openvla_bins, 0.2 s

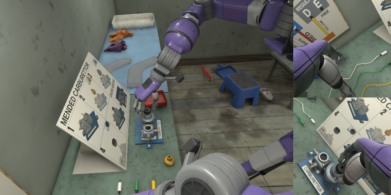R 4 51 744, 7 75 66, -90 32 -28, 34, tips 15 22 125, 24 71 125, 6 71 125, -10 40 66. L -16 250 360, 6 76 65, 100 -6 -2, 96, tips 15 12 123, 21 -106 124, 4 -106 125, -13 -107 122. Camera 623, -6 -76 -65

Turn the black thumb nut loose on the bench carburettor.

128 128 128 131 183 177 91 128 128 128 128 128 128 128 128 128 128 128 128 128 128 128 128 128 128 255 128 128 128 128 128 128 128 128 128 128 128 128
